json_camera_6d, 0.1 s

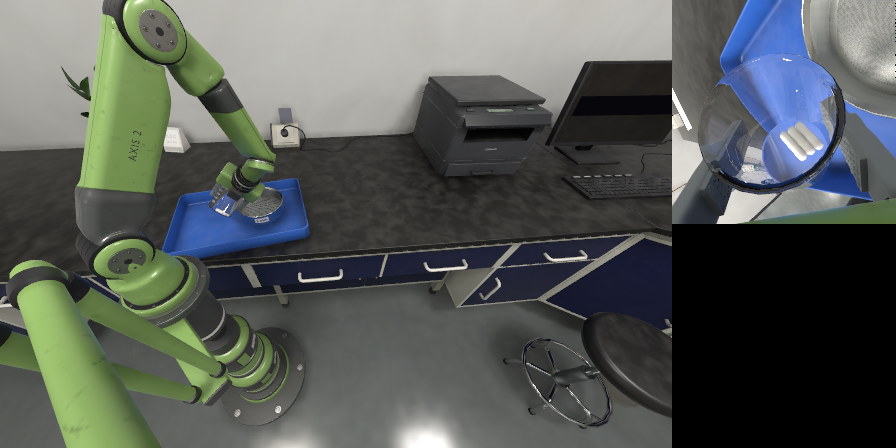R -336 -74 690, -67 32 66, 72 50 48, 71. Camera 1386, 0 -68 -73
{"arm": {"position": [-0.336, -0.074, 0.690], "rotation": [0.176, -0.803, 0.570, 0.717, 0.501, 0.484], "gripper": 0.071}}

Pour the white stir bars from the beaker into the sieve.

{"arm": {"position": [-0.338, -0.076, 0.690], "rotation": [0.234, -0.710, 0.664, 0.636, 0.628, 0.448], "gripper": 0.061}}
